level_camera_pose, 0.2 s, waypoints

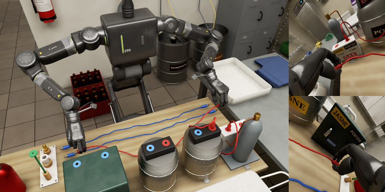R -323 880 622, -4 98 -22, 36 -19 -91, 11, tips 14 32 124, 24 58 126, 6 58 125, -10 43 56, -22 42 51. L 375 852 872, 13 96 -26, -56 29 78, 11, tips 15 -32 124, 24 -58 125, 6 -58 125, -10 -41 57, -22 -41 51. Base. Camera 1002, -2 67 75, 100 3 0
R419720406496598478536481409011t500500500i500500500m500500500r500500500l500500500 L594713468513596474444529578011t500500500i500500500m500500500r500500500l500500500 B500500500

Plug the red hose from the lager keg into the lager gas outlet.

R432714409506598481531480407000t502516495i498491496m501493497 L596705467507592462435533569000t502485495i498508497m500507497r500499499
